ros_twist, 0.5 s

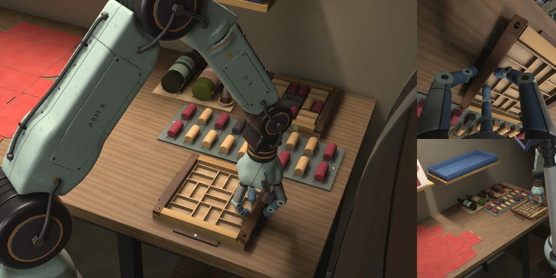R 339 -305 32, 2 2 -100, 17 99 2, 37, tips 0 -28 147, 20 12 145, -24 14 147. Base. Camera -543 -395 915, 76 17 -62, 24 -97 3

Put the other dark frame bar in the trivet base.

twist: {linear: {x: -0.005, y: -0.005, z: 0.009}, angular: {x: 0.42, y: -0.03, z: 0.04}}
gripper: {position: 0.047}
thumb: {thumb_x: 0.000, thumb_y: -0.005, thumb_z: 0.000}
index: {index_x: -0.004, index_y: -0.002, index_z: -0.002}
middle: {middle_x: -0.005, middle_y: 0.003, middle_z: 0.001}
cmd_vel: {linear: {x: 0.000, y: 0.000}, angular: {z: 0.000}}
